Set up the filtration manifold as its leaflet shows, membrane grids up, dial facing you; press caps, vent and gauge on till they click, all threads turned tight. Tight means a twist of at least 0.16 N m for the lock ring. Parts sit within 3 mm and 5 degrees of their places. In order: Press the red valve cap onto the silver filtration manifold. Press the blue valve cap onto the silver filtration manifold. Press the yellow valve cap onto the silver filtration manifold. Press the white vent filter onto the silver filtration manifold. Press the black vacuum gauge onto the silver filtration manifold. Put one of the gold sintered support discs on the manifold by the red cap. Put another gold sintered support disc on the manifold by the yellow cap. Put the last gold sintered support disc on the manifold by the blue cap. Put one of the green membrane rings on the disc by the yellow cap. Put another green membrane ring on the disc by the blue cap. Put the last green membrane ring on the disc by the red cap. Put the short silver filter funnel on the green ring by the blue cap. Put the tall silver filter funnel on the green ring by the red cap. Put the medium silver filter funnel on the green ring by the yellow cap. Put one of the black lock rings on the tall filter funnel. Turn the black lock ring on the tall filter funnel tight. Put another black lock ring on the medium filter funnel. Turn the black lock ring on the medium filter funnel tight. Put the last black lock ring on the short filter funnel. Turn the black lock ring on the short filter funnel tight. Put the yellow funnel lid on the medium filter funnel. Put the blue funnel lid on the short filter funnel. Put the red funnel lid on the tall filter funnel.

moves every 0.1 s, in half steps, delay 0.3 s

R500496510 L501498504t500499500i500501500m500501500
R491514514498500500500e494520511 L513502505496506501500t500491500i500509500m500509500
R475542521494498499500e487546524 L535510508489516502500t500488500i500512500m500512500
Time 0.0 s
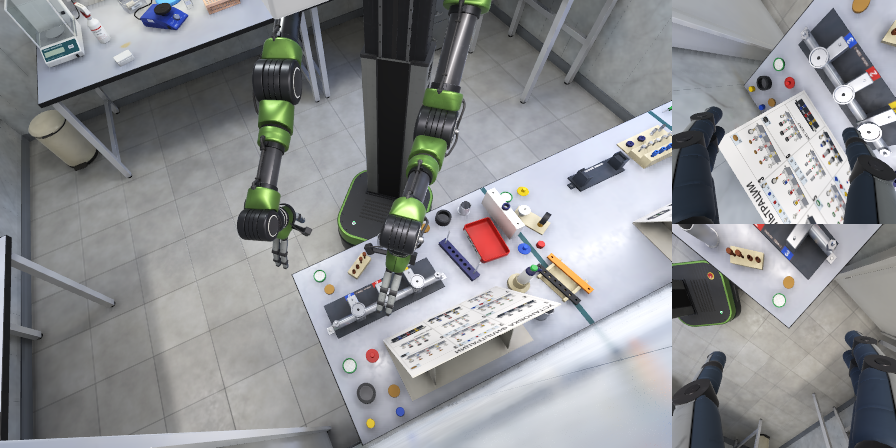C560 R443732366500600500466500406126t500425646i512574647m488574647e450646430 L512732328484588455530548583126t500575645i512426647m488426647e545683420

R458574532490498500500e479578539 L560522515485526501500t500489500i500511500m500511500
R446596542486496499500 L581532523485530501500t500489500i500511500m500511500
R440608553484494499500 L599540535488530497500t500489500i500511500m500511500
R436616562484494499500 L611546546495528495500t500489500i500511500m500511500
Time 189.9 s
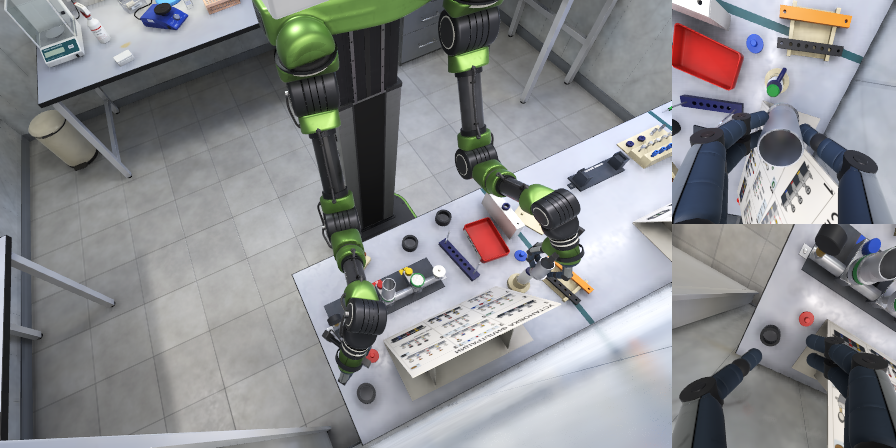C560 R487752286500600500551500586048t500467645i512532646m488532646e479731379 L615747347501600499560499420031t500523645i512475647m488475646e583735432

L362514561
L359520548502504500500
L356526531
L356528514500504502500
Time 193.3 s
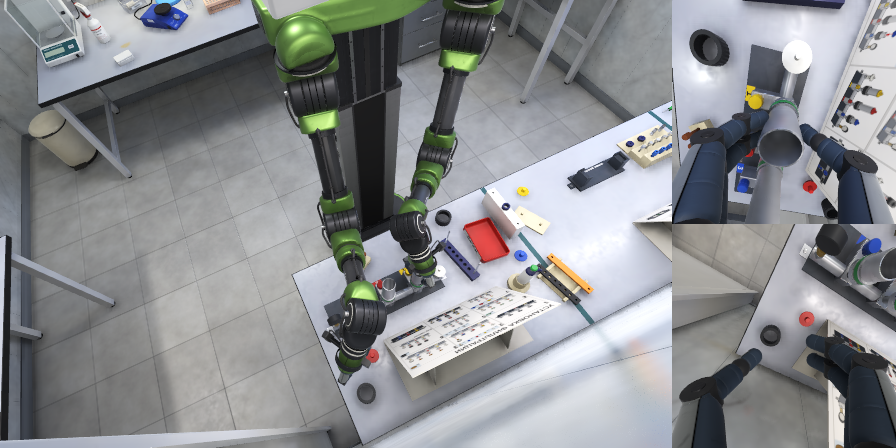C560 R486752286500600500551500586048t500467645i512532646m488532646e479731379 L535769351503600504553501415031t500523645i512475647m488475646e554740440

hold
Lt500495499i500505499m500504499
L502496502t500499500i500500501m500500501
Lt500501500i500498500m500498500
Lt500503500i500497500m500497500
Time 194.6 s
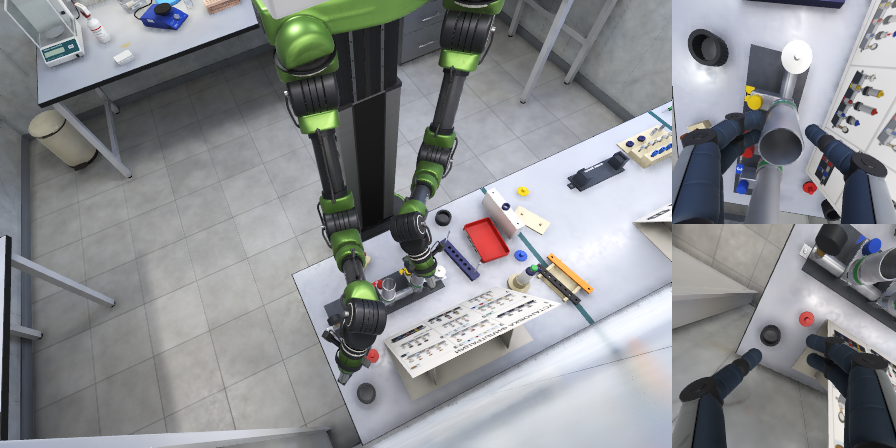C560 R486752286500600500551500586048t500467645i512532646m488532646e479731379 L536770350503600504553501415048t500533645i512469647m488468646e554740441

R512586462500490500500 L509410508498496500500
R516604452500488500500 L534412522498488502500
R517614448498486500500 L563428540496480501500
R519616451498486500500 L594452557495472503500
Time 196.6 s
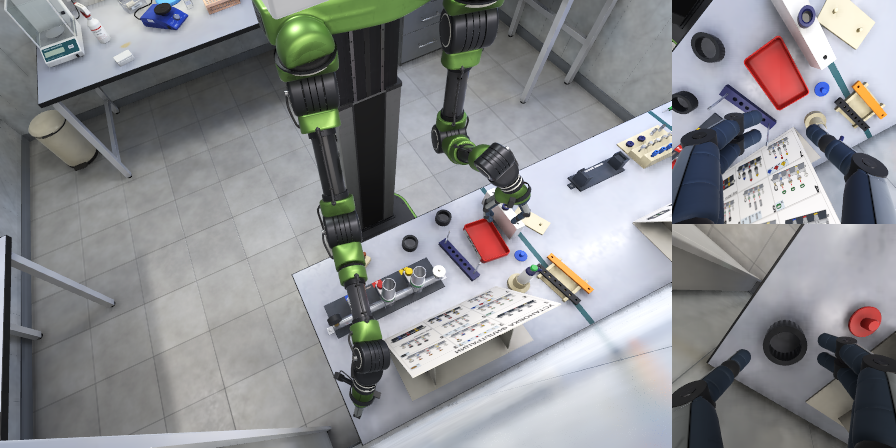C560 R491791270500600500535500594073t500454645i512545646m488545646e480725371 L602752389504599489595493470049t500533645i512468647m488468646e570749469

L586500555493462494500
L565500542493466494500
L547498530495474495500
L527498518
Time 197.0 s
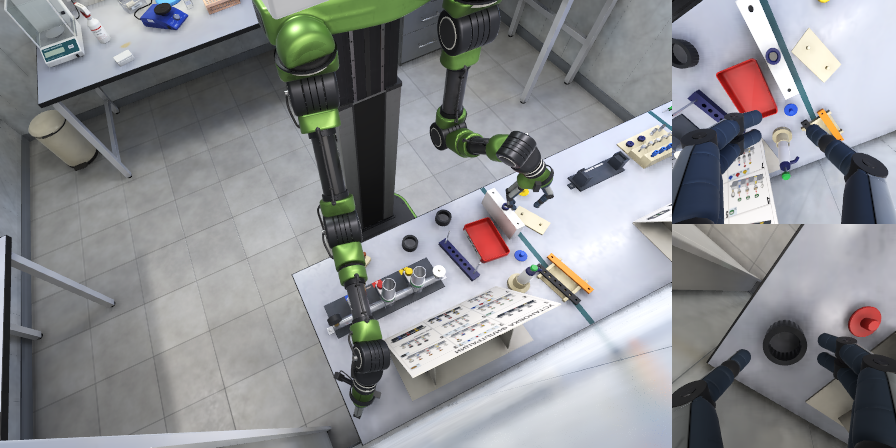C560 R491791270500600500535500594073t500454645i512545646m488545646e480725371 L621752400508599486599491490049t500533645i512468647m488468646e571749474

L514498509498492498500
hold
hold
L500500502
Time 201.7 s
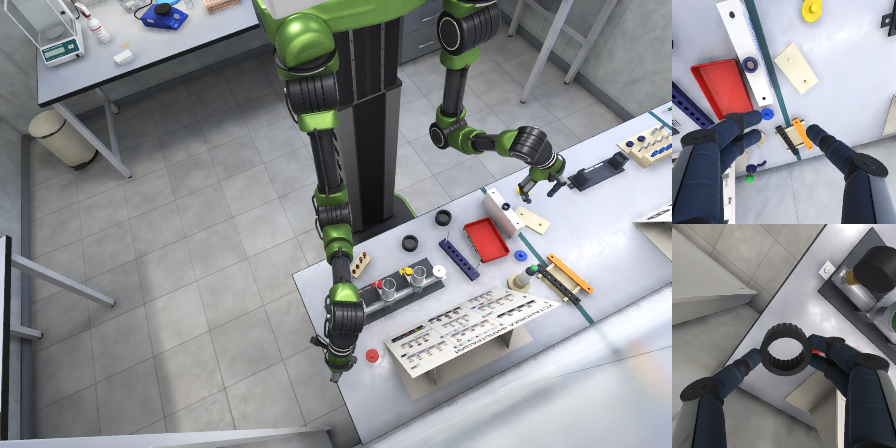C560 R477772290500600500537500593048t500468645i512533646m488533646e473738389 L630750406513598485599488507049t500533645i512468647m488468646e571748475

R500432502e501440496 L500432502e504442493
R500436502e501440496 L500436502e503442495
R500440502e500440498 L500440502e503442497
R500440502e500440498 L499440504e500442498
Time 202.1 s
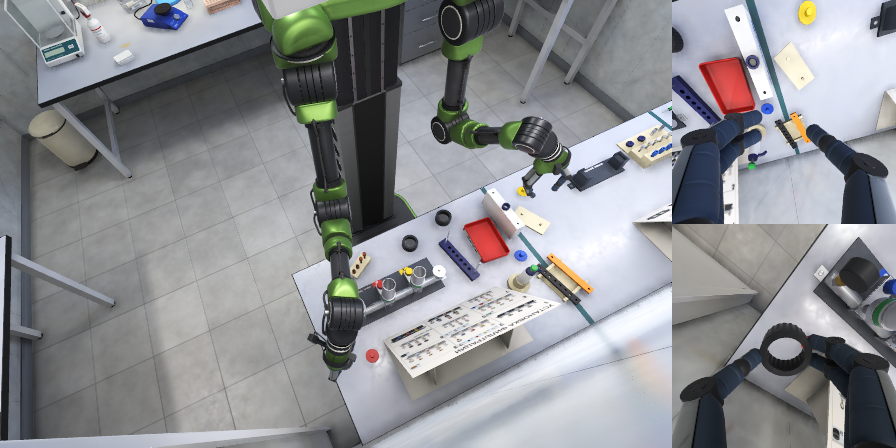C560 R477763290500600500537500593048t500468645i512533646m488533646e473730389 L630741406513598485599488507049t500533645i512468647m488468646e571741474

R500442502e500440498 L499444504e500442500
R500442502e500440498 L499444504e500442498
R500442502e500442498 L500444502e500442498
R502440502e500442498 L500442502e503442497
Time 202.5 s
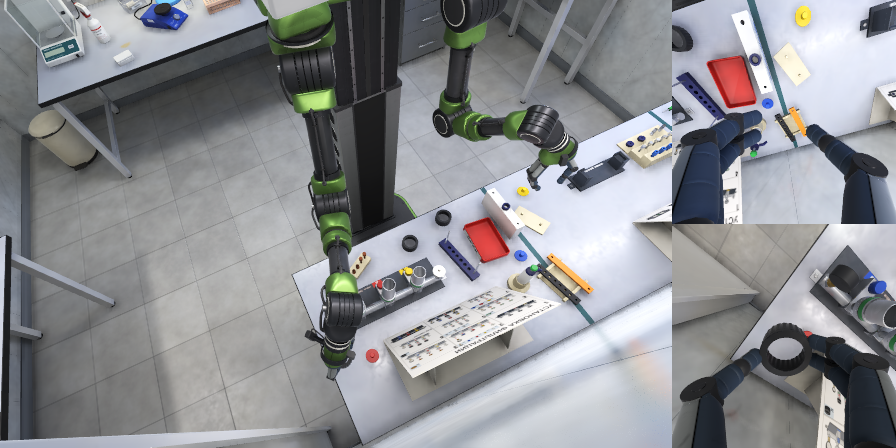C560 R477754289500600500537500593048t500468645i512533646m488533646e473721389 L630732406513598485599488507049t500533645i512468647m488468646e571732474

R502442502e500442498 L500442502e503442497
R502442502e500442498 L500442502e501442496
R500442502e500442498 L500444502e500442498
R500442502e500442498 L500442502e500442498
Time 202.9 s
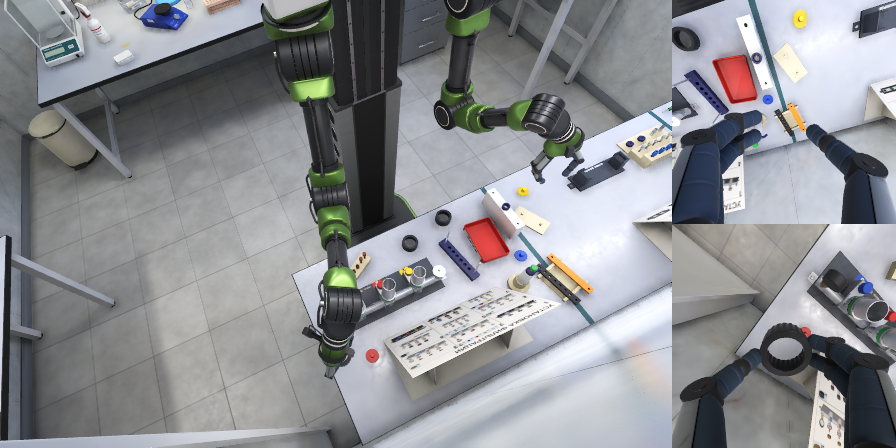C560 R477745289500600500537500593048t500468645i512533646m488533646e473712389 L630723406513598485599488507049t500533645i512468647m488468646e571723474

R500442502e500442498 L500444502e500442498
R500450502e500442500 L500450502e500442502
R499460504e500450502 L502462502e497450505
hold
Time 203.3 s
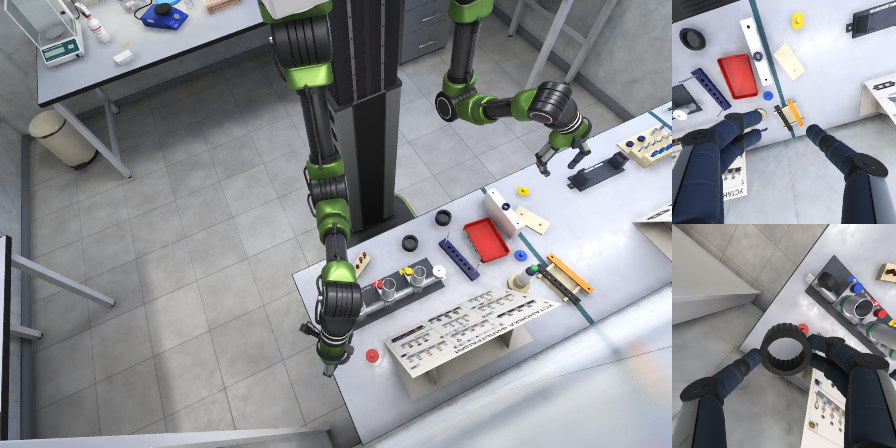C560 R477736289500600500537500593048t500468645i512533646m488533646e473703389 L630714406513598485599488507049t500533645i512468647m488468646e571714474

R499488504 L499490504
hold
hold
hold
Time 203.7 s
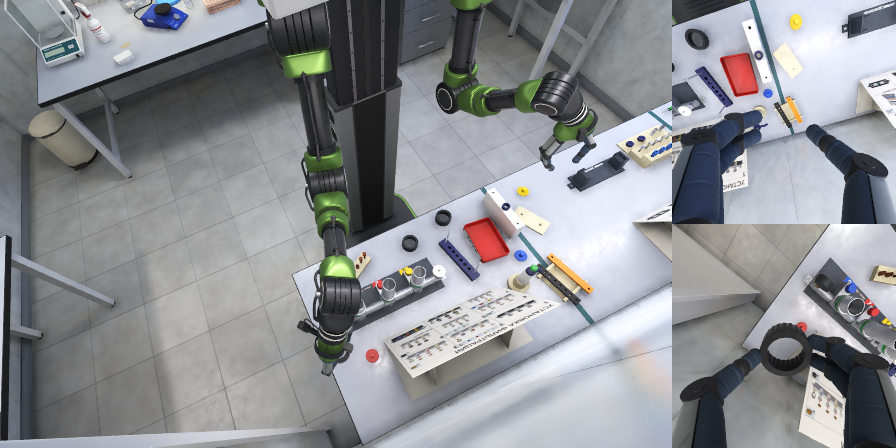C560 R477731290500600500537500593048t500468645i512533646m488533646e473696389 L630709406513598485599488508049t500533645i512468647m488468646e571706475

B497502504
B487508517
B473515534
B459522550
R504486519498500502500 B451526560
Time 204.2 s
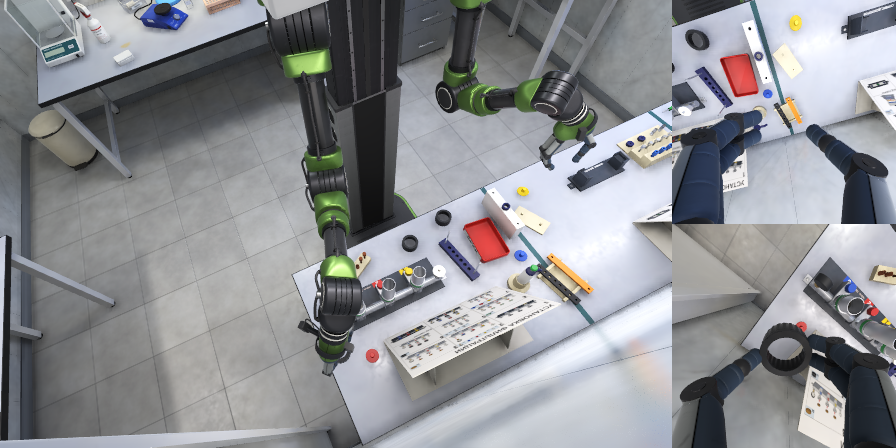C560 R478731290500600501536499593048t500468645i512533646m488533646e474695390 L630709407513598485599488508049t500533645i512468647m488468646e571706475

B448528564
L500498508 B451526561
B459522552
B471516537
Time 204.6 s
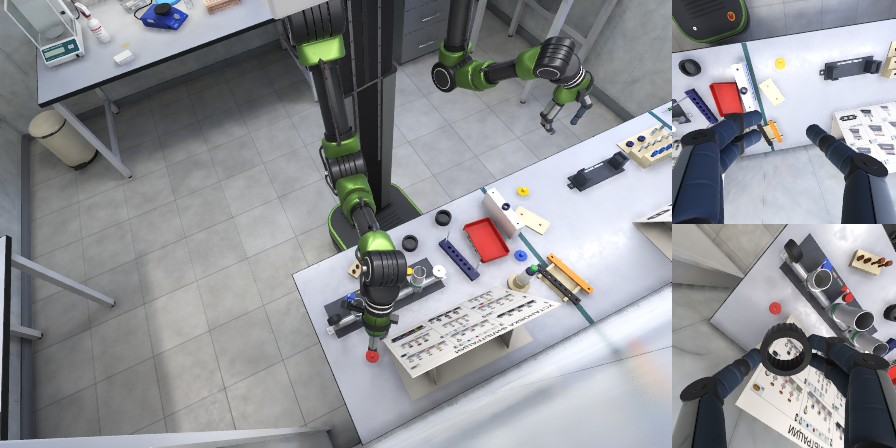C560 R507730307500600500522500598048t500468645i512533646m488533646e485696403 L640709445515598487597488523049t500533645i512468647m488468646e570706500

R496510483 B486508518
hold
hold
hold
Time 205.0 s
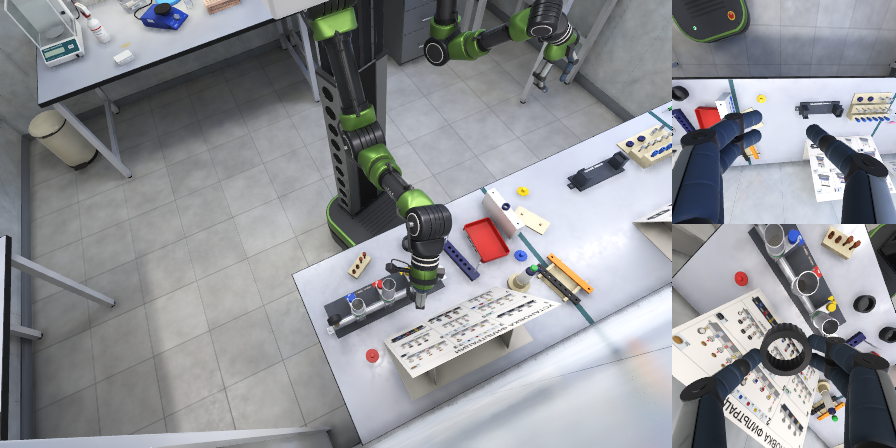C560 R530729327499600499509501600048t500468645i512533646m488533646e498695419 L643708482517598488593488535049t500533645i512468647m488468646e567706528

hold
hold
hold
hold
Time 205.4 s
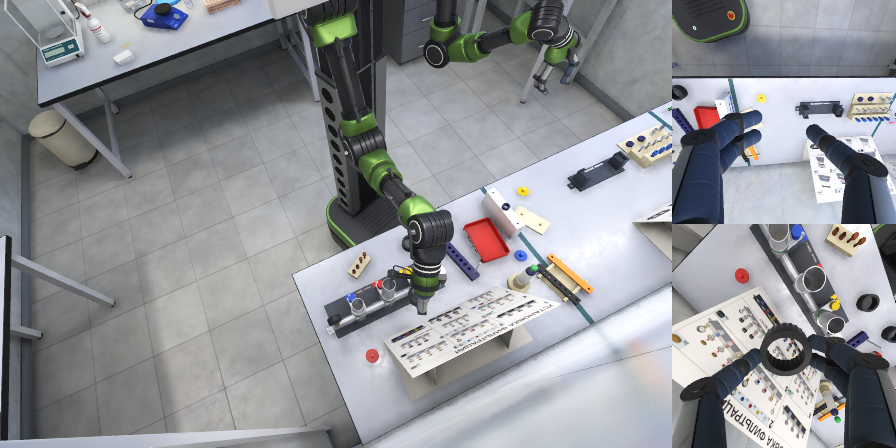C560 R530731323500600501509499600048t500468645i512533646m488533646e498695420 L644709478517598489593488535049t500533645i512468647m488468646e567706529

hold
hold
hold
hold
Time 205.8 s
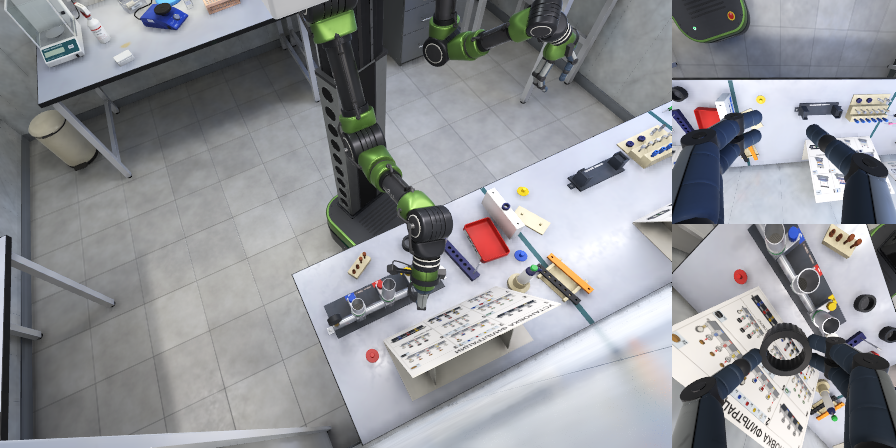C560 R530730326500600500509500600048t500468645i512533646m488533646e498695420 L643709481517598489593488535049t500533645i512468647m488468646e567706530

hold
hold
R485502515
R470510524
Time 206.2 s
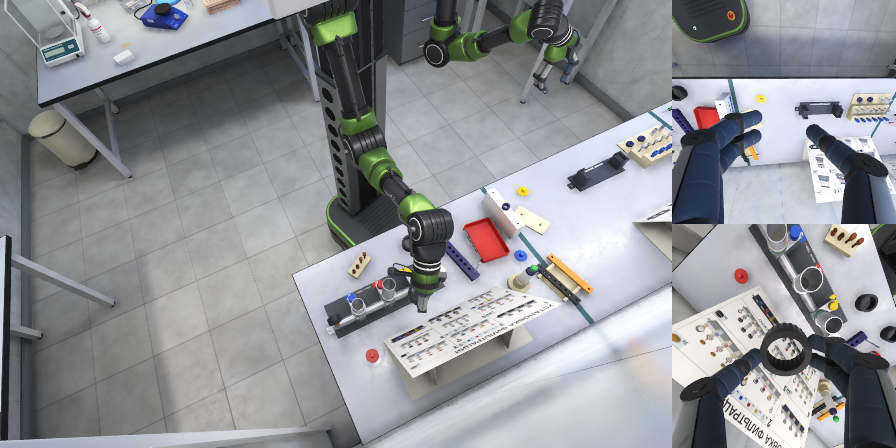C560 R530731325500600500509500600048t500468645i512533646m488533646e498695420 L643709480517598489593488535049t500533645i512468647m488468646e567706530

R450522541
R435530554
R425540562
R423546561
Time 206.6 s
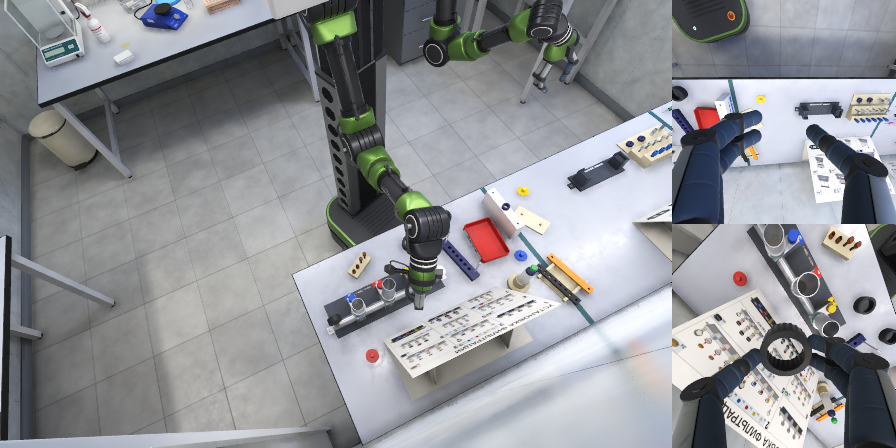C560 R527731327500600500509500600048t500468645i512533646m488533646e497696421 L643709480517598489593488535049t500533645i512468647m488468646e567706530

R435550554
R450550541502502502500
R470544526
R483536515
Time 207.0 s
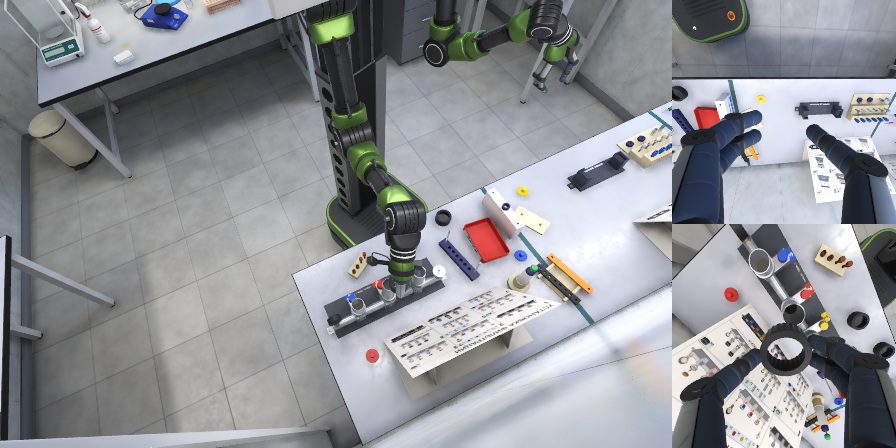C560 R517738336500600500509500600048t500468645i512533646m488533646e491701432 L643709480517598489593488535049t500533645i512468647m488468646e567706530

R492524509
hold
hold
hold
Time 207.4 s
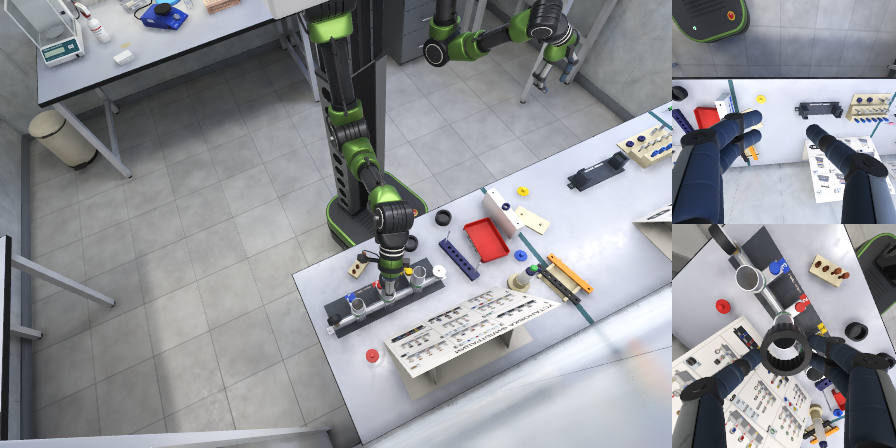C560 R512744340499600501509499600048t500468645i512533646m488533646e488703438 L643709480517598489593488535049t500533645i512468647m488468646e567706530

hold
hold
hold
R500508498500500498500
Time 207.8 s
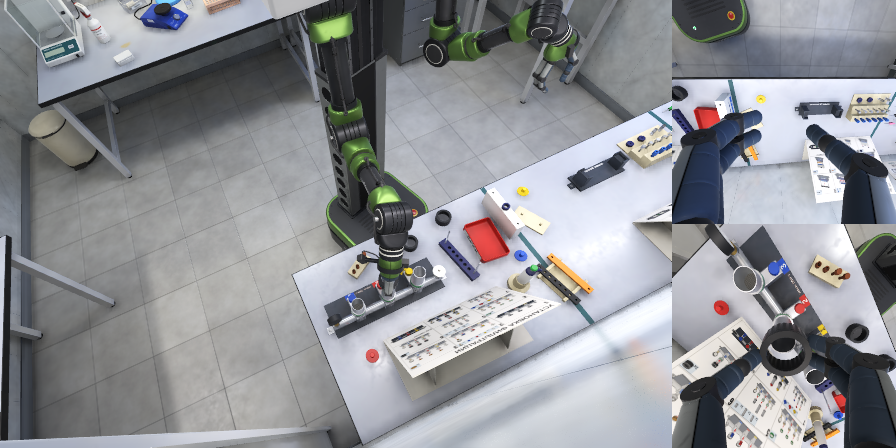C560 R511746340499600501510499600048t500468645i512533646m488533646e487703439 L643709480517598489593488535049t500533645i512468647m488468646e567706530

R503522497501500496500
R501540496
R500552498
R500552500
R500548502
R500560502
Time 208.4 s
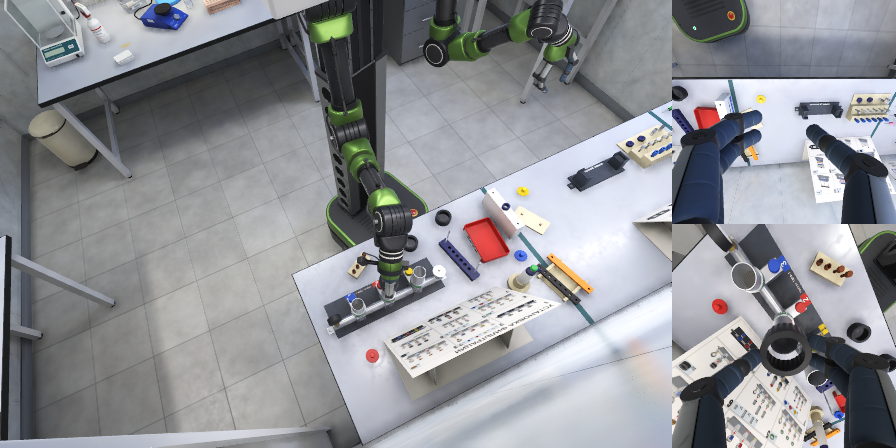C560 R512748339500600501509499600048t500468645i512533646m488533646e487703438 L643709480517598489593488535049t500533645i512468647m488468646e567706530

R500578502
R499594504
R499598504
R500580502
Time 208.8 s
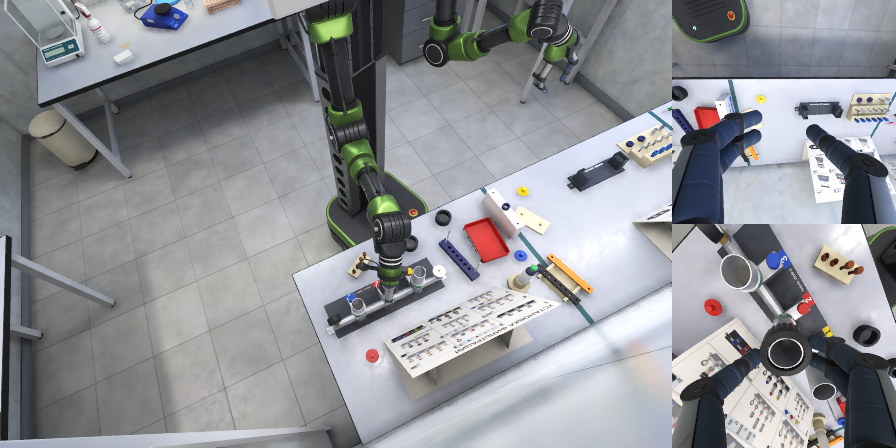C560 R512757339500600501510499600048t500468645i512533646m488533646e487703439 L643709480517598489593488535049t500533645i512468647m488468646e567706530

R500554502
R500530502
R499518504
hold
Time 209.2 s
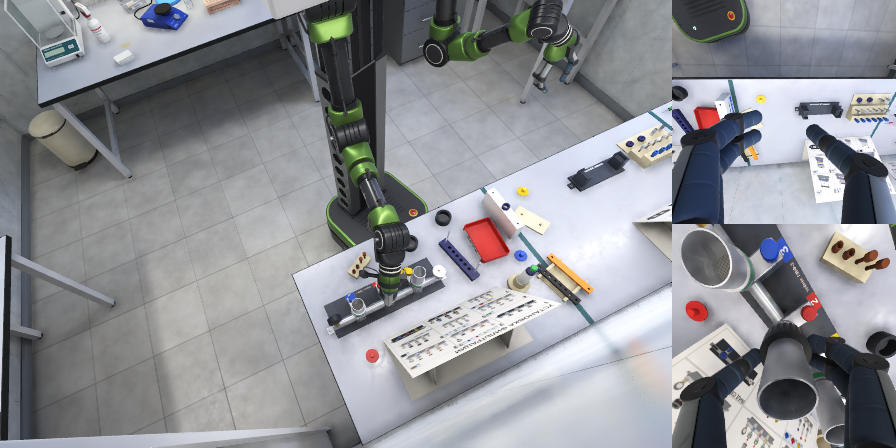C560 R512771339500600501510498600048t500468645i512533646m488533646e487703438 L643709480517598489593488535049t500533645i512468647m488468646e567706530

hold
hold
hold
R500500502500524500500
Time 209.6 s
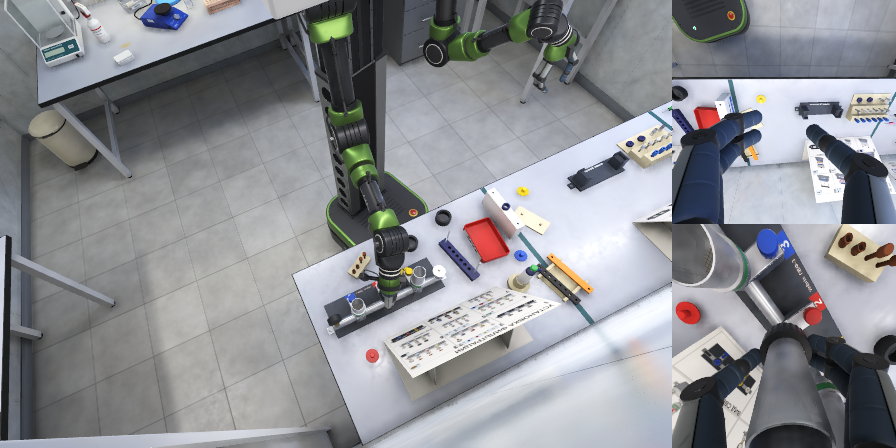C560 R512775339500600501510499600048t500468645i512533646m488533646e488703437 L643709480517598489593488535049t500533645i512468647m488468646e567706530

R500500502500552500500
R500502502500590500500
R500502502500618500500
R500500502498638500500
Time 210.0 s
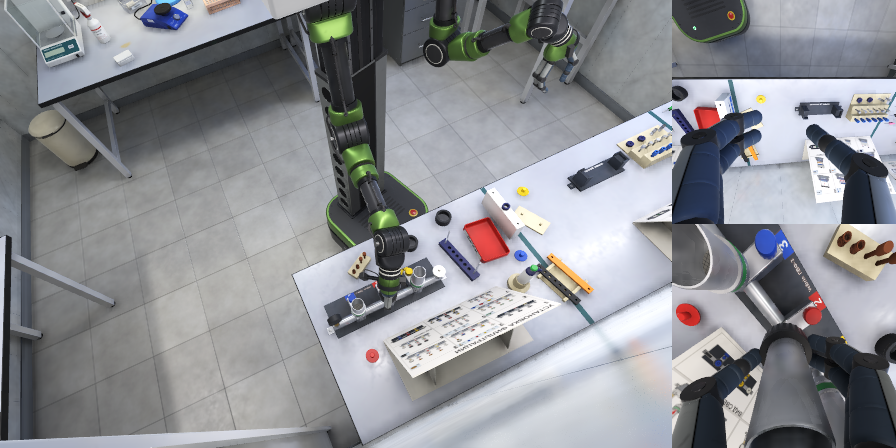C560 R512775339500600501514499599048t500468645i512533646m488533646e488703437 L643709480517598489593488535049t500533645i512468647m488468646e567706530

R500500502498646502500
R500500502500650502500
R500500502500652502500
R500500502502652502500
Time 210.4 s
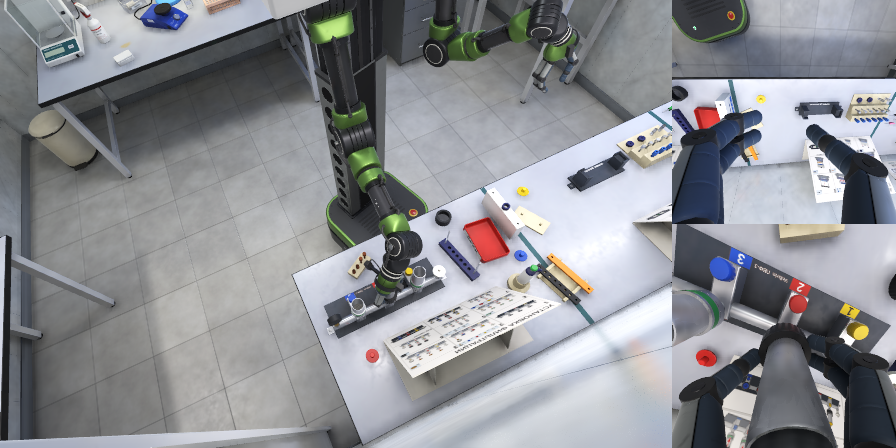C560 R512776339502600501567498574048t500467645i512532646m488532646e491701432 L643709480517598489593488535049t500533645i512468647m488468646e567706529

R500500502502652502500
R500500502502650500500
R500500502502650500500
R500500502502650500500
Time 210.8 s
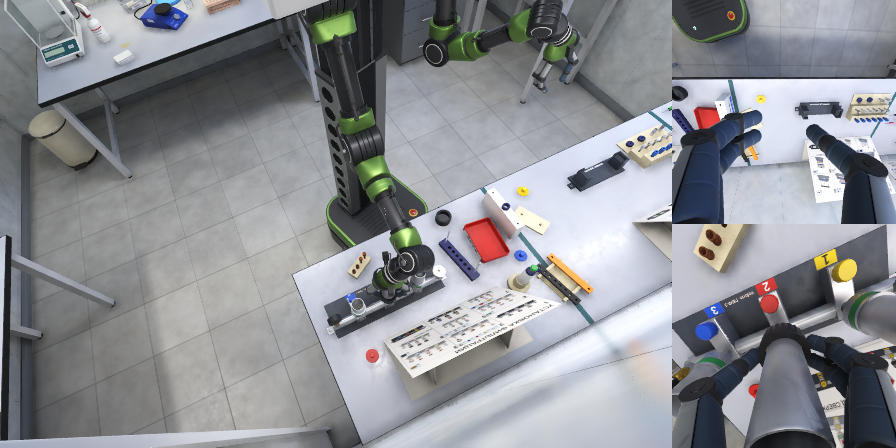C560 R512776340502600499600498503048t500467645i512532646m488531646e497695419 L643709480517598489593488535049t500533645i512468647m488468646e567706529

R500500502502652500500
R500500502502652500500
R500500502502652498500t500514498i500492499
R500500502502652498500
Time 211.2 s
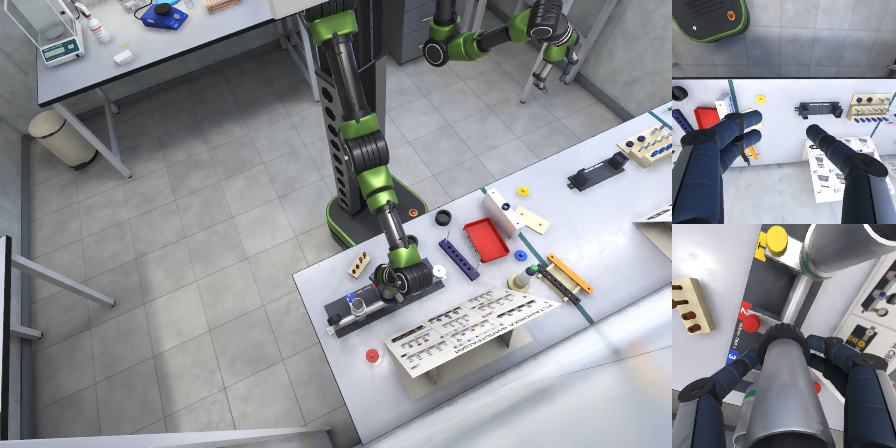C560 R512776340501600498573498431048t500466645i512531646m488531646e499686405 L643709480517598489593488535049t500533645i512468647m488468646e567706530

R500500502500650498500
R502500502500650498500
R502500502500650498500
R502500500500652498500
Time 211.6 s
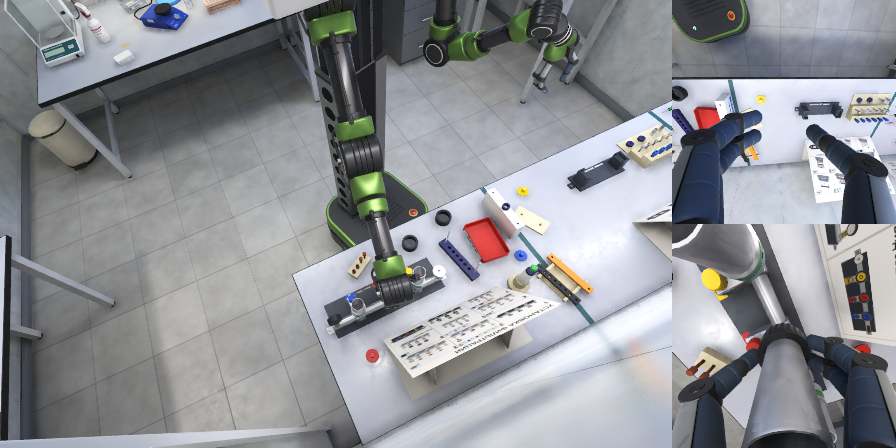C560 R512776340499600498501498400048t500466645i512531646m488531646e495681399 L643709480517598489593488535049t500533645i512468647m488468646e567706530

R502500500500652498500
R500500500498652498500
R500500500498652498500
R500500500497652497500
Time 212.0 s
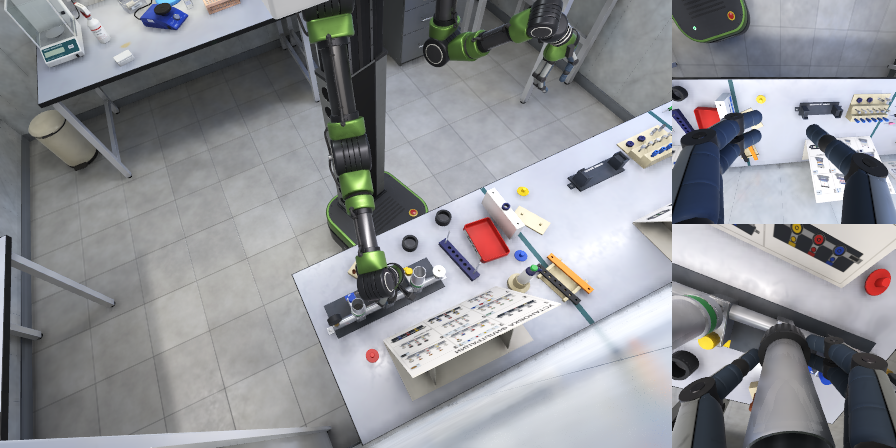C560 R512776340498600499430498429048t500467645i512531646m488531646e489688406 L643709480517598489593488535049t500533645i512468647m488468646e567706530

R500500500497652497500
R500500500497652497500
R500500500497650497500
R500500500497644497500
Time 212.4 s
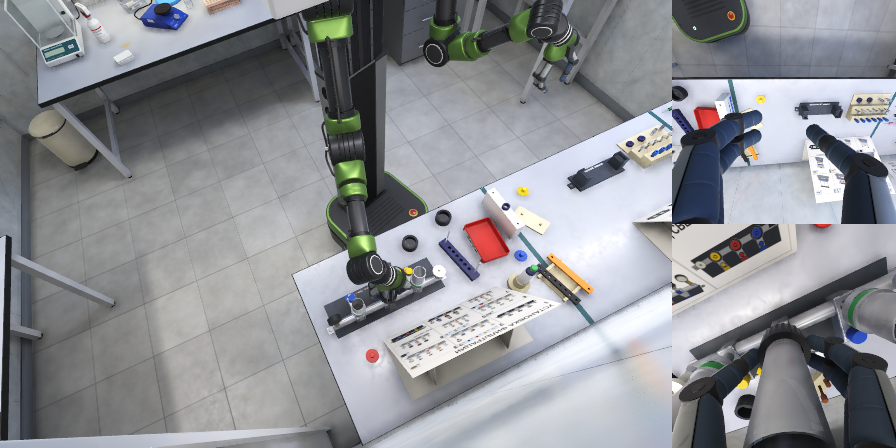C560 R512776340497600501400497501048t500467645i512532646m488532646e485697420 L643709480517598489593488535049t500533645i512468647m488468646e567706529

R500500500497636497500
R500500498497606497500
R500498498496568499500
hold
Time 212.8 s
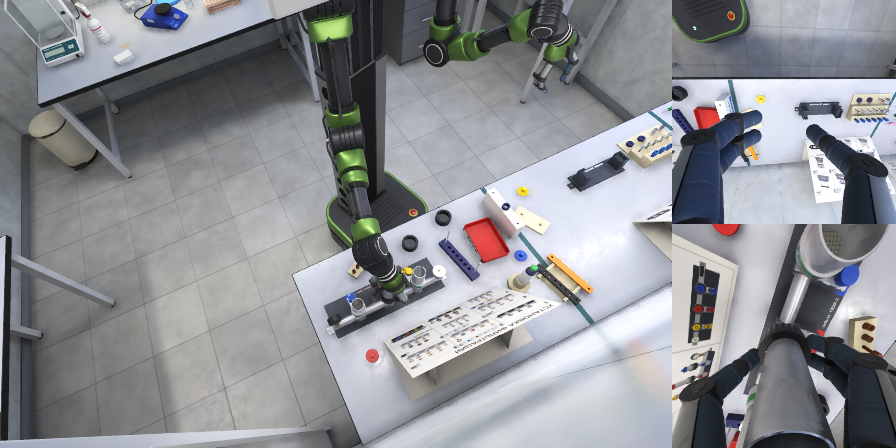C560 R512776340498600502430498571048t500467645i512532646m488532646e485702433 L643709480517598489593488535049t500533645i512468647m488468646e567706529

hold
R500500500
hold
hold
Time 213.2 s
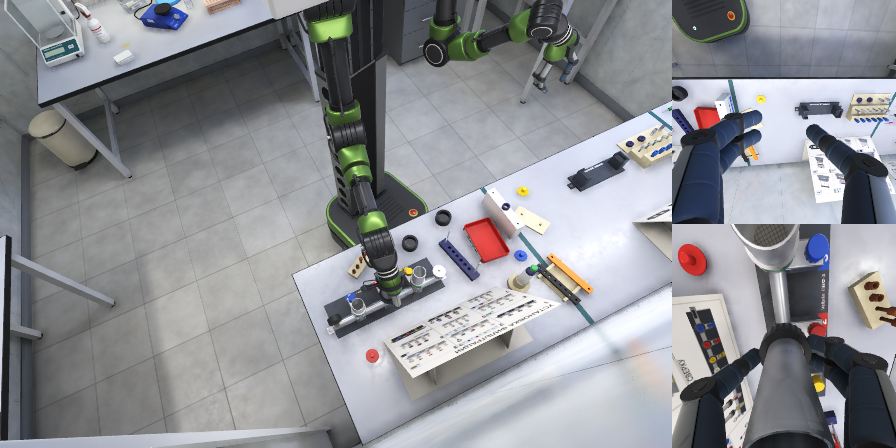C560 R512776339500600501461499592048t500468645i512533646m488532646e486703438 L643709480517598489593488535049t500533645i512468647m488468646e567706529

Rt500511498i500490498
Rt500505499i500495499m500495499
Rt500499500i500501500m500501500
R500500502500498500500t500498500i500502500m500502500
R500500502500494500500t500497500i500503500m500503500
R500500502500474500500t500496500i500503500m500503500
R500500502500450500500t500494500i500505500m500505500
R497498503500416500500i500503500m500503500
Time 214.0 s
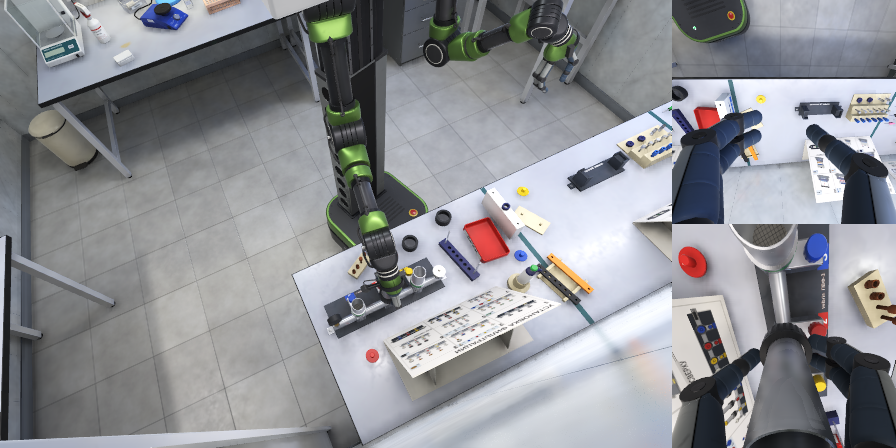C560 R512776339499600501462499592051t500467645i512535646m488534646e486703438 L643709480517598489593488535049t500533645i512468647m488468646e567706529

R497498503500388498500
R500498502500368498500
R500496500498356498500
R500496498498350498500
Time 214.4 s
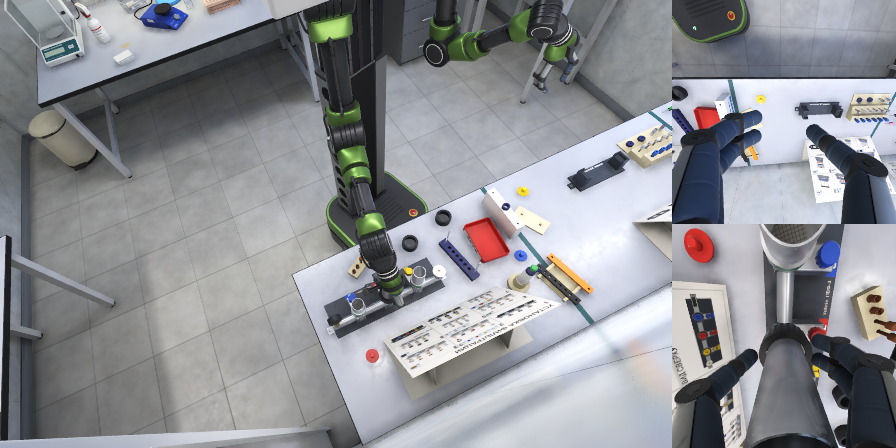C560 R512776340499600501443498582060t500461645i512539646m488538646e485703436 L643709480517598489593488535049t500533645i512468647m488468646e567706530

R502496498498348498500
R500496500500350498500
R502496502502350498500
R500496502502350498500
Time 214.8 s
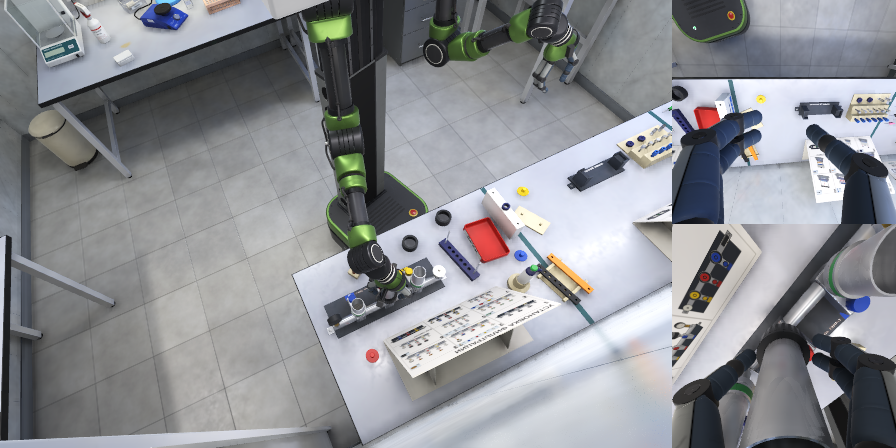C560 R512776340498600501403497524061t500460645i512539646m488539646e485700427 L643709480517598489593488535049t500533645i512468647m488468646e567706530

R502496502502350498500
R499496504502350498500
R499496504502350500500
R501494504502348500500
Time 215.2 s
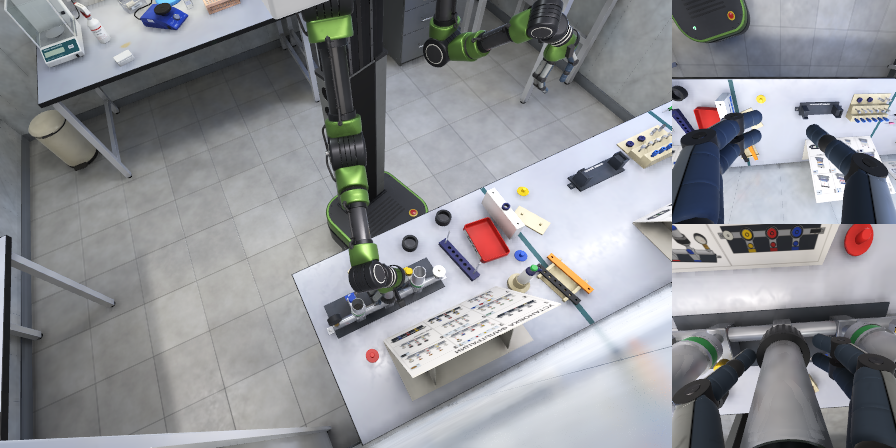C560 R512777339498600499415497447061t500460645i512539646m488539646e487693412 L643709480517598489593488535049t500533645i512468647m488468646e567706530

R501494504502348500500
R501494504502348500500
R499496504502350500500
R499496504502350502500
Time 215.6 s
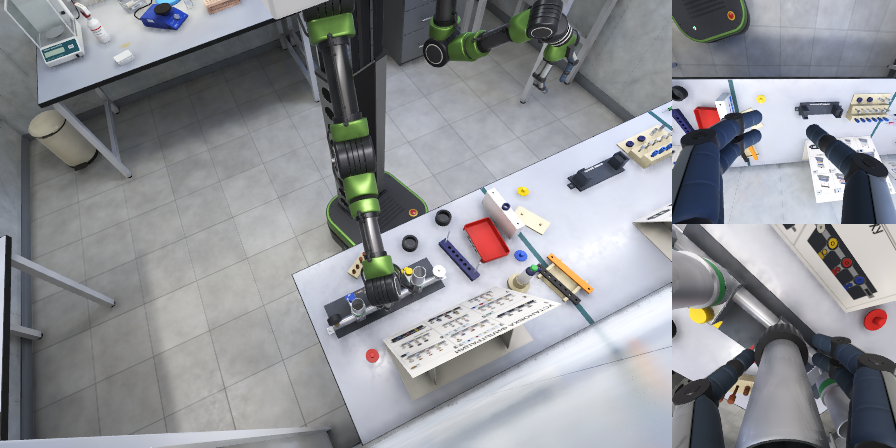C560 R511777339499600498480498402061t500460645i512539646m488539646e492683400 L643709480517598489593488535049t500533645i512468647m488468646e567706530

R499496504502350502500
R499498504500350502500
R499498504500350502500
R497498503500350502500
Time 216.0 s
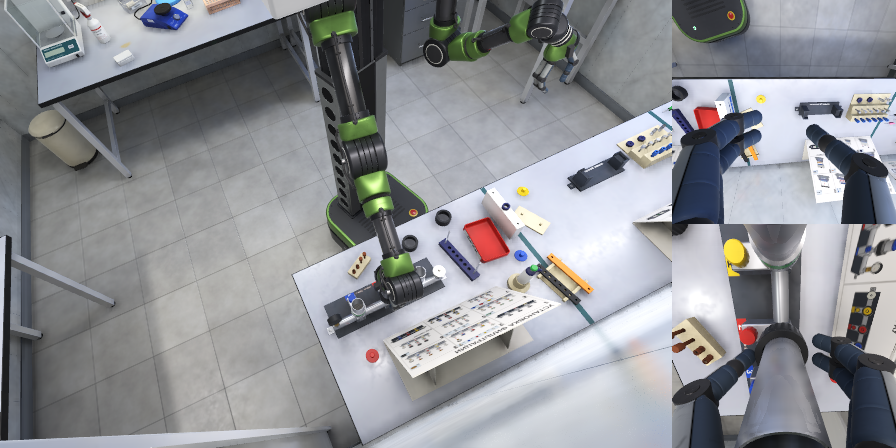C560 R512776339501600498556498418061t500460645i512539646m488539646e498682400 L643709480517598489593488535049t500533645i512468647m488468646e567706530

R497496503499354504500
R497496503499390504500
R497496503499432504500
hold
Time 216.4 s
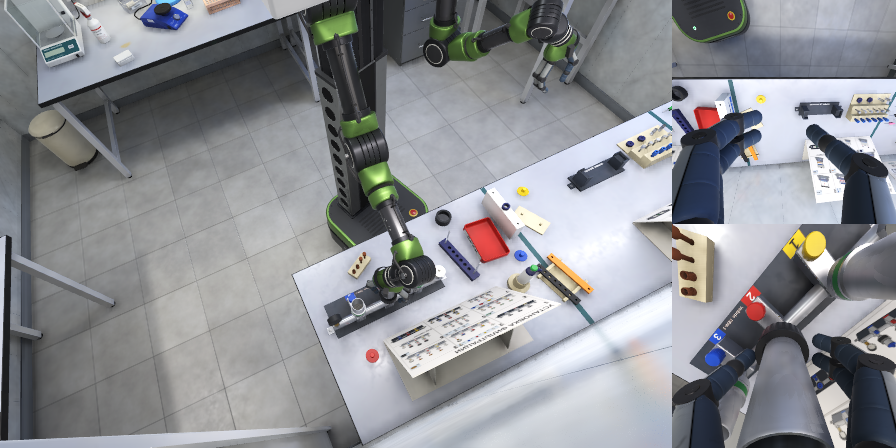C560 R512776339502600499599498483061t500460645i512539646m488539646e499691413 L643709480517598489593488535049t500533645i512468647m488468646e567706530

hold
hold
hold
Rt500503500i500497500m500497500
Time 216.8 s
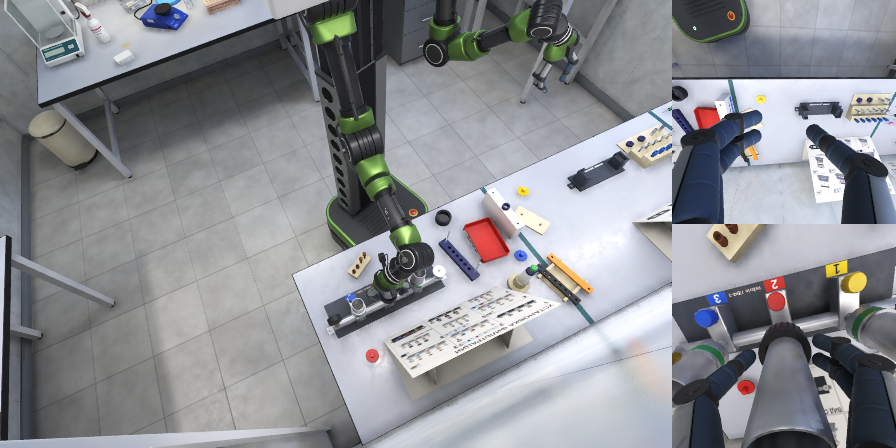C560 R511776339501600500595499531061t500460645i512539646m488539646e496696422 L643709480517598489593488535049t500533645i512468647m488468646e567706530

R499498504500502498500t500505500i500495500m500495500
hold
Rt500505500i500495500m500495500
R500500502500502500500t500505500i500495500m500495500
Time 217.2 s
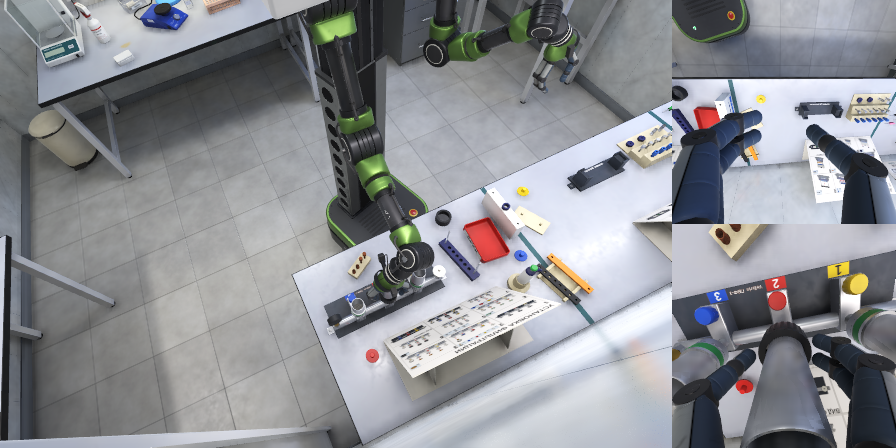C560 R512776339500600500595500532061t500460645i512539646m488538646e496696422 L643709480517598489593488535049t500533645i512468647m488468646e567706530

R500500502500506500500t500505500i500495500m500495500
R500498502498524500500t500501500i500499500m500499500
R500498502498550500500t500505499i500496499m500497499
R498500502500586500500t500510498i500492499m500493499
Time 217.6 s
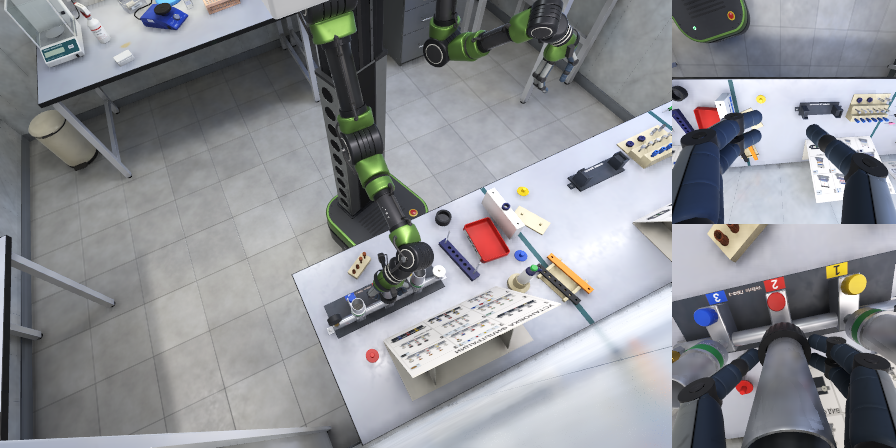C560 R512776339501600500595499531051t500466645i512534647m488533646e496696422 L643709480517598489593488535049t500533645i512468647m488468646e567706530

R498500502500616500500t500514497i500490498m500490498
R500498502500636500500
R500498502502646500500t500514497i500490498
R500498502502650500500
